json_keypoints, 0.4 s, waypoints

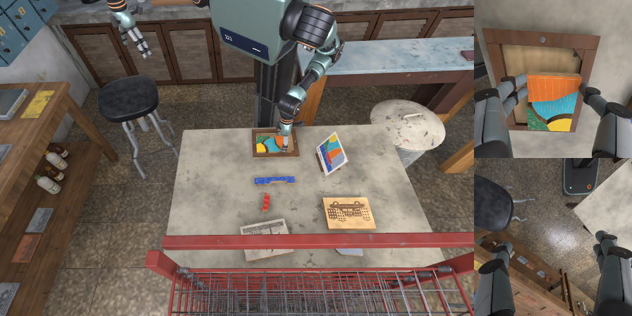R 366 -365 425, 0 0 -100, 0 100 0, 126, tips 0 -75 146, 12 74 147, -12 74 147. L 128 229 43, 0 0 -100, 76 65 0, 79, tips 0 49 146, 12 -47 147, -12 -47 147. Base. Camera 785 556 968, -40 -39 -83, -65 76 -5
{"right": {"points": [366.5, -365.4, 545.3, 366.4, -438.2, 425.2, 366.4, -292.1, 425.5], "thumb": [0.0, -74.9, 145.6], "index": [11.5, 73.6, 146.7], "middle": [-11.5, 73.6, 146.7]}, "left": {"points": [127.9, 228.8, 163.0, 165.9, 260.8, 43.1, 90.6, 196.6, 43.0], "thumb": [0.0, 49.4, 145.6], "index": [11.5, -46.7, 146.5], "middle": [-11.5, -46.8, 146.5]}, "base": [0.0, 0.0, 0.000]}

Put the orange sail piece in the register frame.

{"right": {"points": [366.7, -365.6, 545.3, 366.6, -438.3, 425.0, 366.6, -292.2, 425.5]}, "left": {"points": [136.8, 221.9, 154.0, 169.2, 249.2, 34.1, 105.2, 194.6, 33.9], "thumb": [0.0, 40.8, 145.5], "index": [11.5, -40.1, 146.5], "middle": [-11.5, -40.2, 146.5]}, "base": [0.0, 0.2, 0.000]}
